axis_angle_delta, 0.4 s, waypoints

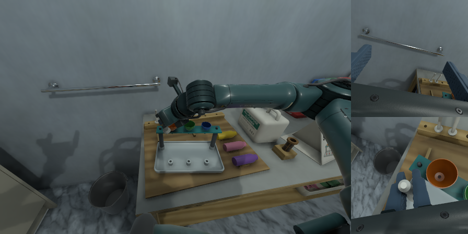R 479 -49 234, 59 37 -72, 54 -84 1, 10. L 322 315 525, 98 -11 -17, -10 -99 7, 110. Base. Head -12 36. Camera 114 -18 514, 79 -17 -59, -21 -98 0

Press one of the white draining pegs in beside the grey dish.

right position: -2.8 -0.7 -9.1; rotation: -0.06 0.09 0.99 4.2; gripper: 0.0
left position: 0.1 0.0 0.0; rotation: 0.24 0.66 0.71 0.1
base: 0.0 0.0 0.0
